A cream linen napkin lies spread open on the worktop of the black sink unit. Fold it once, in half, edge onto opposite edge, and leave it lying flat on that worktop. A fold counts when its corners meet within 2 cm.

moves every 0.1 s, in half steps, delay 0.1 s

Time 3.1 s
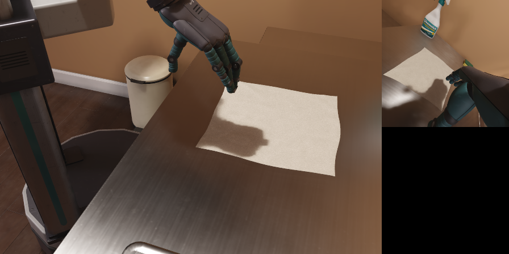C540 R505590394496600502594504465093t515490622i521603619m504605623r487605619l472602598e468542421

R501554502e498552501
R501548502e498548501
R501544502e498544501
R502540503e498542501
R502532503e498534501
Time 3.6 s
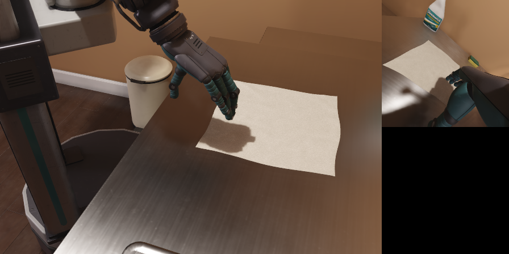C540 R505604394496600502594504465093t515490622i521603619m504605623r487605619l472602598e468556421

R501518502e498520501
hold
hold
hold
hold
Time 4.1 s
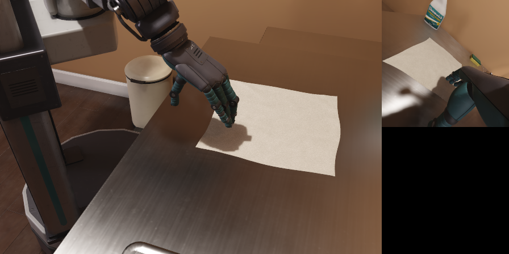C540 R505606394496600502594504465093t515490622i521603619m504605623r487605619l472602598e468558421

hold
R501502502
R501504502
R501508502
R501508502
R501508502
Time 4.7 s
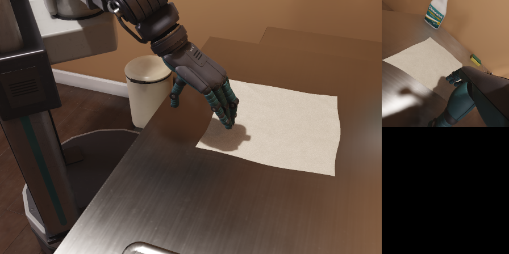C540 R505608394496600502594504466093t515490622i521603619m504605623r487605619l472602598e468560421

R501508502
R501508502
R500508503
R500510503
R501510502
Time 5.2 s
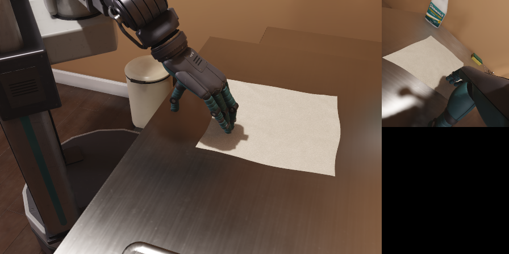C540 R505610394496600502594504465093t515490622i521603619m504605623r487605619l472602598e468562421

R501510502
R501510502
R501510502
R501510502
R501498502
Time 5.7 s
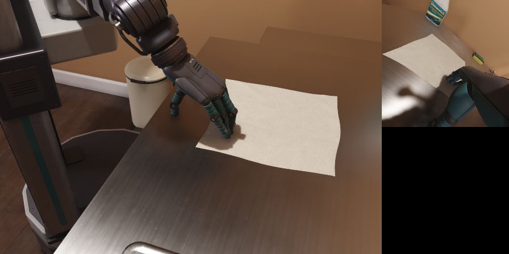C540 R505613394496600501594504465093t515490622i521603619m504605623r487605619l472602598e468564421

hold
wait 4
R501500502
hold
R500502500
R492502499
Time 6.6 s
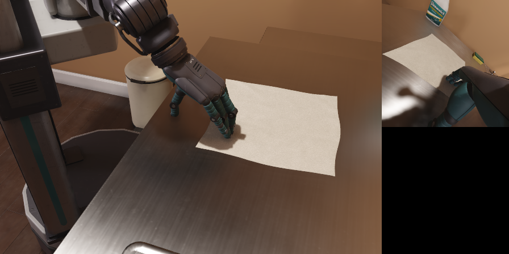C540 R505613394496600502594504466093t515490622i521603619m504605623r487605619l472602598e468564421

R480502497500502500500
R471502494500504500500
R465500493500504503500
R457500491500506503500m500498501
R450500489501506502500
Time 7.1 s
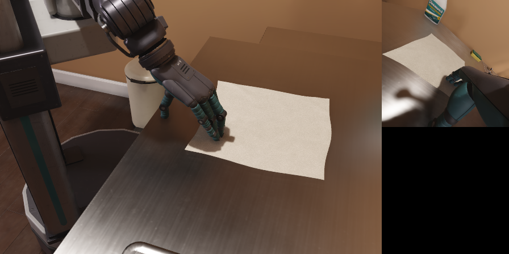C540 R497613392496600501593504463093t515490622i521603619m504607622r487605619l472602598e461564421

R447500488501506502500m500497501
R445500488501506502500
R445500488501506502500
R445500488498506501500m499497500
R446500490498506501500m499497500
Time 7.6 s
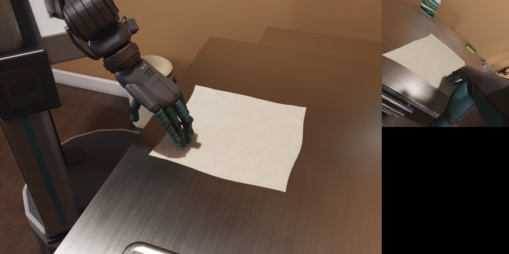C540 R482613388497600502591504458093t515490622i521603619m504606623r487605619l472602598e448564420

R449500490501506502500
R455500488501506502500
R461500491
R469500495500502503500
R475500496500504503500m500500501
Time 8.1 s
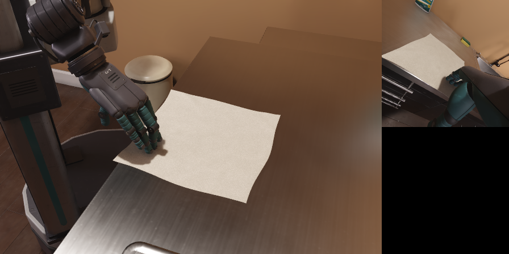C540 R469613385497600502589504454093t515490622i521603619m504604623r487605619l472602598e439564418

R486500498
hold
hold
R501484502
R503470500m500498500
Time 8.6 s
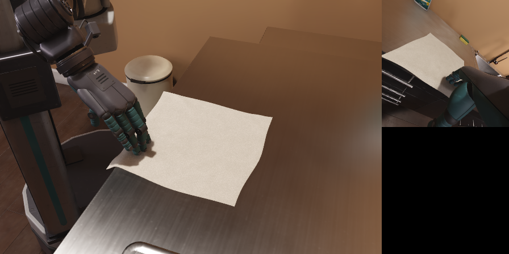C540 R466612385496600502588504452093t515490622i521603619m504605623r487605619l472602598e437562418

R503478500m500500499
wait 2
Rm500501500
hold
Ri499500500m500495501r500499500
Ri497500500m500476499r500482503l500494503
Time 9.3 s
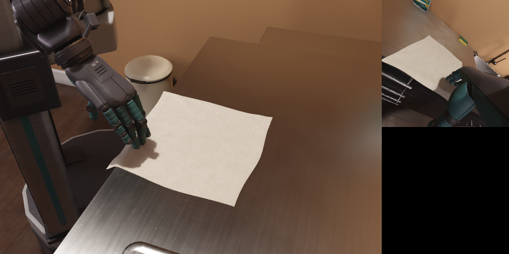C540 R466609384496600502588504452093t515490622i521603619m504605623r487605619l472602598e438560418

Ri496500500m501447485r501452496l501474507
Ri495500500m502442471r502437475l507445495
Rm502460471r503447462l509441475
Rm502481477r503471463l508458467
Rm501494490r501491482l504484477
